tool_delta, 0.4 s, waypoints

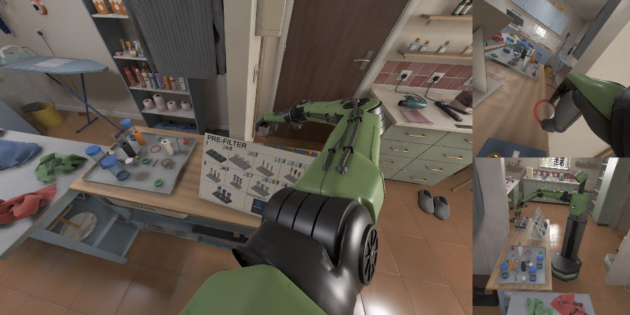R 131 511 624, -34 94 7, -85 -34 41, 26, tips 15 17 124, 15 72 125, 6 45 63, -10 42 56. Base. Head -49 48. Camera 662, 0 75 66, 100 0 0

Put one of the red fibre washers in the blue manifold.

R465357481522499512484t500507499i501491499m500500500r500500501 B500500500 E500500
